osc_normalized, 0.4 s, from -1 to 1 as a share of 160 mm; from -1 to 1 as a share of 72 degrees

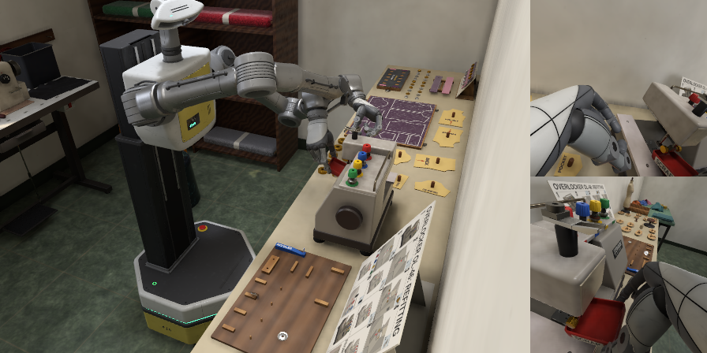R 615 -12 146, 38 2 -93, 0 -100 -2, 44, tips 11 3 134, 17 80 135, 7 47 72, -11 41 63. L 675 145 182, -1 -85 -53, -100 1 0, 4, tips 17 -36 122, 18 -66 124, 6 -46 80, -11 -44 72. Base. Camera 949 -1158 894, -37 75 -55, 91 42 -4

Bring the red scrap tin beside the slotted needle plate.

[0.003, 0.001, -0.091, -0.006, -0.187, 0.001, 0.44, 0.000, 0.000, 0.000, 0.000, 0.000, 0.000, 0.000, 0.000, 0.000, 0.000, 0.000, 0.000, 0.000, 0.000, 0.000, 0.000, 0.000, 0.000, 0.93, 0.000, 0.000, 0.000, 0.000, 0.000, 0.000, 0.000, 0.000, 0.000, 0.000, 0.000, 0.000, 0.000, 0.000, 0.000]
